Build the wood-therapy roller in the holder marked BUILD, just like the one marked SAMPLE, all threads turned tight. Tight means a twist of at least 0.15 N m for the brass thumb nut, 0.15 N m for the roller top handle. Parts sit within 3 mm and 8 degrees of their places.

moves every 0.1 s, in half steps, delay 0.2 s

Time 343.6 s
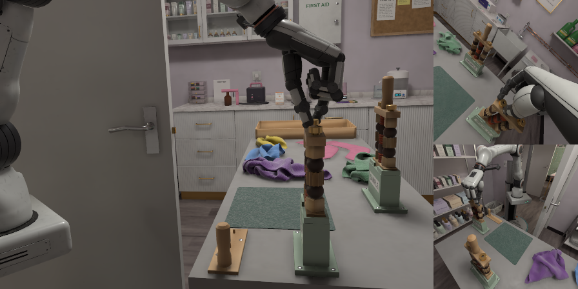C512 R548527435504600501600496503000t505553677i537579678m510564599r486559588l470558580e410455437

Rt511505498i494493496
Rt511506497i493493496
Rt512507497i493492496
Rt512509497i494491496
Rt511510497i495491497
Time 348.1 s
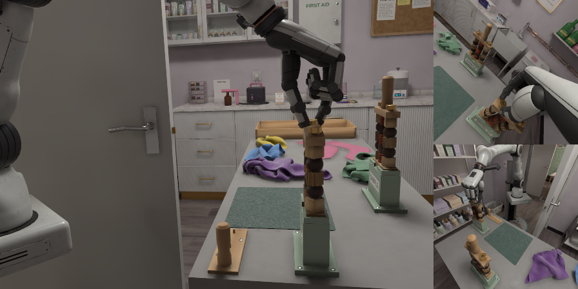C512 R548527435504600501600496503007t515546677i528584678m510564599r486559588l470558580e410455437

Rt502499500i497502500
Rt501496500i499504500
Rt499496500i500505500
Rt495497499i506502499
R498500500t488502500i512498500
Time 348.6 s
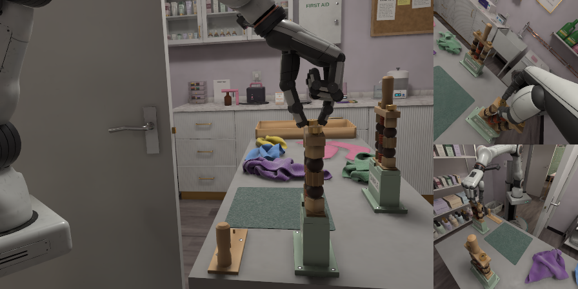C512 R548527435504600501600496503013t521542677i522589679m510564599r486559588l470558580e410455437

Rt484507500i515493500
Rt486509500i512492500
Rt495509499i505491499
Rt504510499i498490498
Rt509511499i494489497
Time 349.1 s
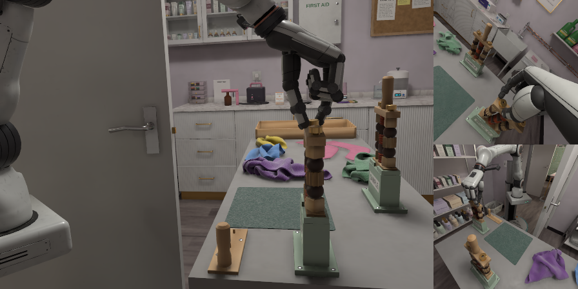C512 R548527435504600501600496503004t503548677i539583678m510564599r486559588l470558580e410455437

Rt510507500i494492498
Rt509506500i495493498
Rt510505499i495493497
Rt510506498i494493496
Rt511506497i493493496
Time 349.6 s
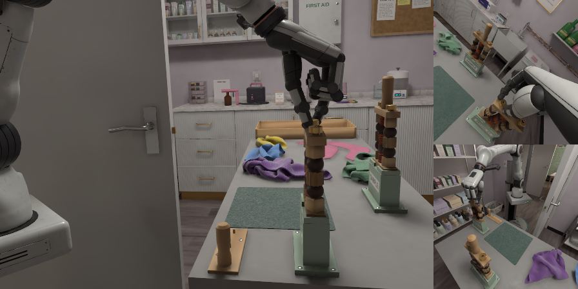C512 R548527435504600500600496503000t507552677i536580679m510564599r486559588l470558580e410455437

Rt512507497i494492496
Rt512508498i494491497
Rt512509498i495491497
Rt512510497i496491497
Rt507498500i496501500
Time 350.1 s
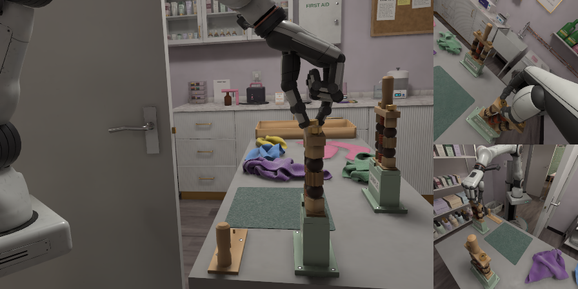C512 R548527435504600501600496503006t513547677i527584678m510564599r486559588l470558580e410455437

Rt506496500i497504500
Rt505495500i499505500
Rt499497500i503503500
Rt491500500i510500500
Rt485506500i514495500
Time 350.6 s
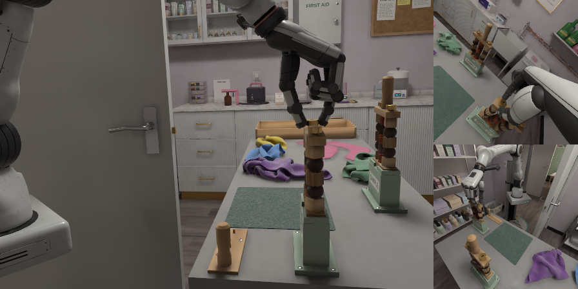C512 R548527435504600501600496503015t520541677i523590679m510564599r486559588l470558580e410455437

Rt485509500i514492500
Rt492509500i508492499
Rt500510499i500491498
Rt507511499i495489497
Rt509511499i494489497
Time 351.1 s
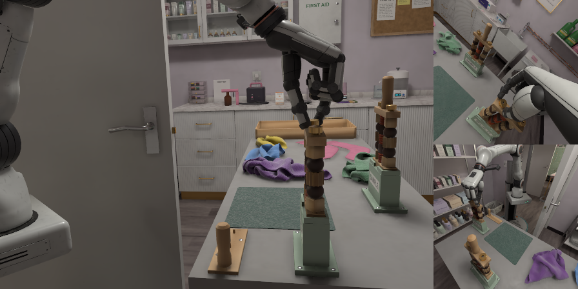C512 R548527435504600501600496503002t503550677i540581678m510564599r486559588l470558580e410455437

Rt509506500i495492498
Rt509505500i495493498
Rt511505499i495494497
Rt512505498i494494496
Rt514505498i493494497
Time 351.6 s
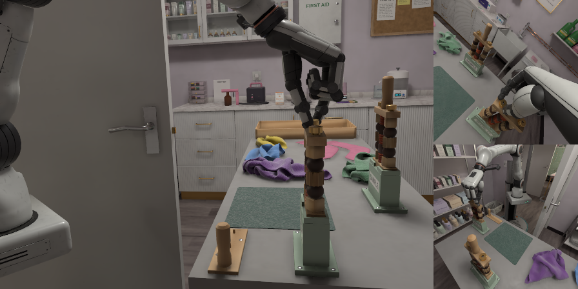C512 R548527435504600501600496503000t506553677i535580679m510564599r486559588l470558580e410455437

Rt516505498i493493497
Rt517506498i494492497
Rt517508498i495492497
Ri496492497
Rt507507498i498494498
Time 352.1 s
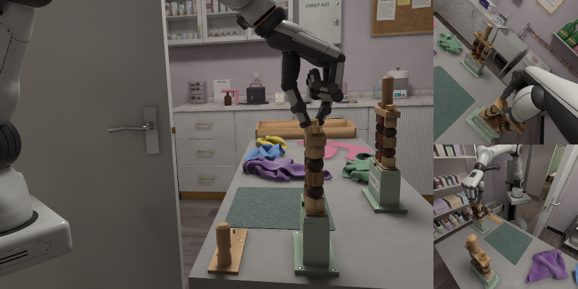C512 R548527436504600501600496504007t517546677i525584678m510564599r486559588l470558580e410455437

Rt501499500i498502500
Rt499493500i499507500
R498498492498500500500
hold
hold
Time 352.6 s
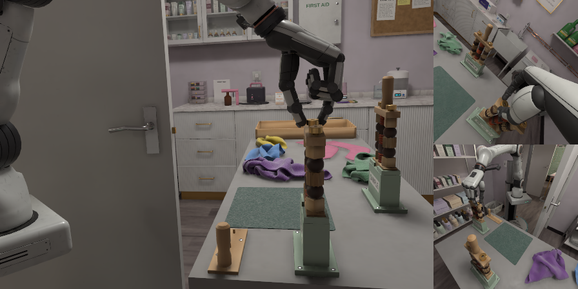C512 R548527435504600500600496504014t521542676i522589678m510564599r486559588l470558580e410455437

hold
hold
Rt500501500i499501500m499500502r500499502l500500501
Rm499498506r499500503l500499502
Rr499500503l500500502
Rt500495500i499506500r500500503l500499502
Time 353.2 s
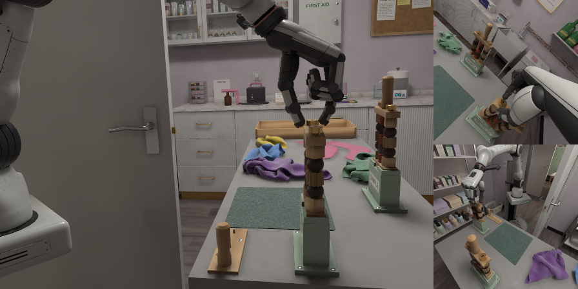C512 R548527435504600500600496504015t521541676i522591678m509563602r486559590l469557581e410455437

R496494500t500494500i499507500r500499502l500499502
R498488500500494500500i500506500m500500501
R500476498500482502500r500499501l501499501
R500472498500474504500r500499501l501499501
R500474500500474504500
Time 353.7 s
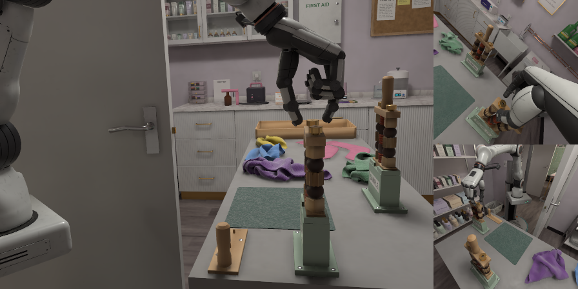C512 R548525435503600500599497510023t521535676i522598678m509562606r486558593l469556584e411455436

R500482500500480504500
hold
hold
hold
hold
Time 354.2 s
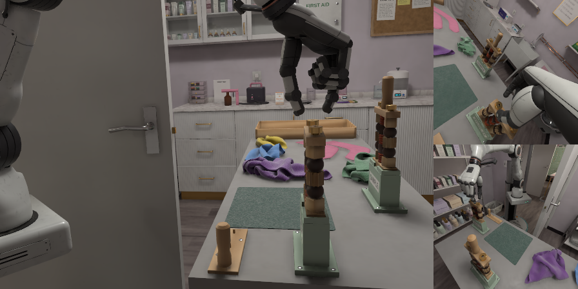C512 R548521435500600500597500524024t521535676i522598678m509562606r486557594l470555585e415457435

Rt500498501i500502501
Rt500489503i501512503m499502509
Rt500472503i504528503m498513542
Rt501459499i509540499m497550566
Rt501464497i507532498m500580558
Rt501476496i507519497m502571528
Ri504510498m503536504
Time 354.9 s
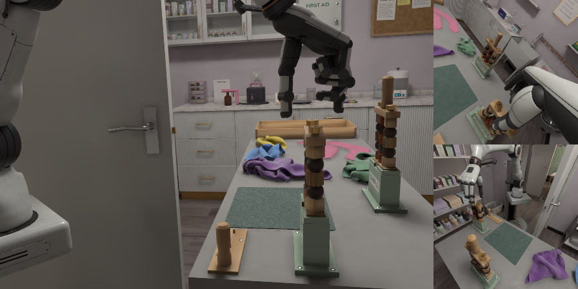C512 R548521435500600500597500524107t521495678i529639679m506608673r486557594l470555585e415457435

Rm501514499
hold
Rt500505501i500493501m500494500
R498500500t500511501i500487501m500488500
R498502498t500515501i500487500m500488500
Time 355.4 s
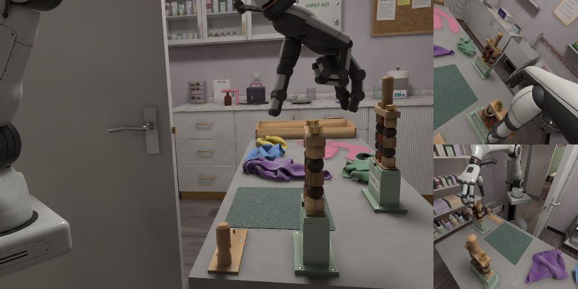C512 R548521435500600500597500524136t522486676i533646678m509647678r486557594l470555585e415457435

R496504498t500512500i500490499m500488500
R496506500t499511500i500489500m500488500
R498506500t499512500i500487500m500488500
R498508500t500513500i501487500m500488500
R498508500t500511500i500488500m500488500
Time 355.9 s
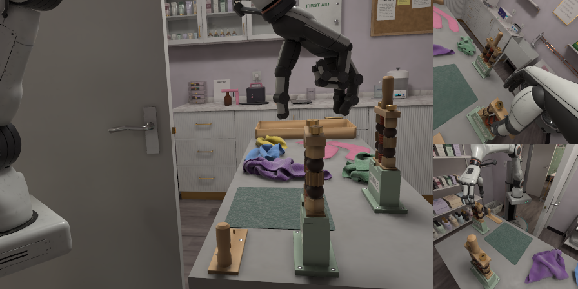C512 R548523434500600500597500524098t521506677i533625678m509626678r486557594l470555585e415457435

R496506502t500510500i500488500m500488500
R496506502t500510500i500488500m500488500
R498506500t500509500i500488500m500488500
R498506500t500509500i500488500m500488500
R498504500t500509500i500488500m500488500
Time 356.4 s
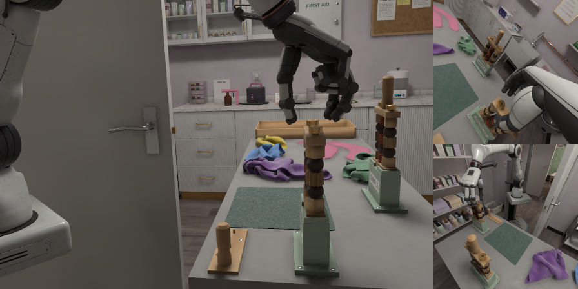C512 R548525435500600500597500524062t521523677i534605678m509607678r486557594l470555585e415457435

R498502500t500510500i500495500m500495500
R496504500t500510500i500496500m500495500
R496504500t500501500m500498500
Rt500501500i500499500m500499500
hold
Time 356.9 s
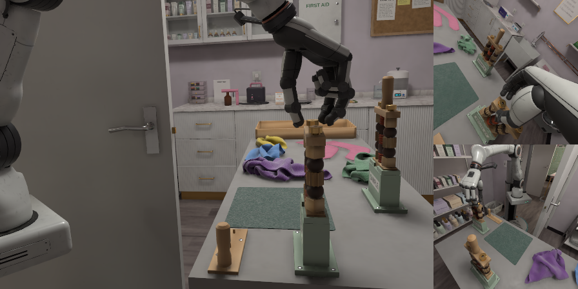C512 R548527435500600500597500524037t521536677i534594678m509595678r486557594l470555585e415457435

Rt501507499i500498500m500498500r500500499l500500499
Rt500502500i500499500m500499500r500500501l501500500
Rt500503500i500499500r500500499
Ri500501500r500500501
hold
Rt500504500i500495500m500495500
Rt500505500i500495500
Rt500505500i500495500m500495500
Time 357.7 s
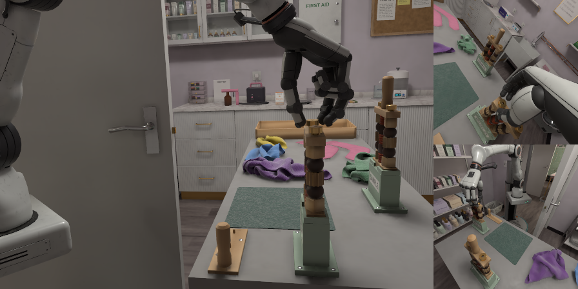C512 R548527434500600500597500524033t522539677i534594678m508594678r486557594l470555585e415457435

Rt500505500i500495500m500495500
Rt500504500i500495500m500495500
Rt500499500i500495500m500495500
Ri500499500m500495500
Rm500495500
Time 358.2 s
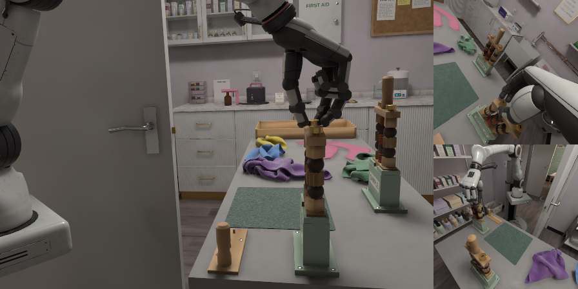C512 R548527434500600500597500524019t522545677i534585678m508585678r486557594l470555585e415457435

Rm500495500
Rt500508498i499496499m500498498r500500499
Rt501521494i498490497m500493496r500500496l500501497
Rt501522494i498490497l501500496
R496498500t502522493i498489496m500491495r500500496l501501496
